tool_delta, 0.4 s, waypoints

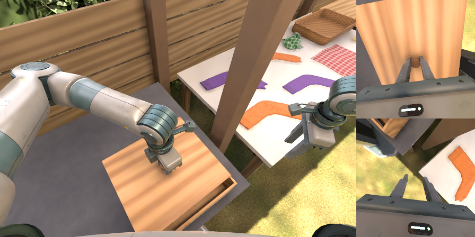R 380 547 267, 0 100 0, 30 0 95, 50. L -46 581 214, 0 100 0, 57 0 -82, 29. Base. Head 0 54. Camera 754, 0 81 58, 100 0 0

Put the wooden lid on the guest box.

R500500500 L517528507500501501471 B500500500 E499500
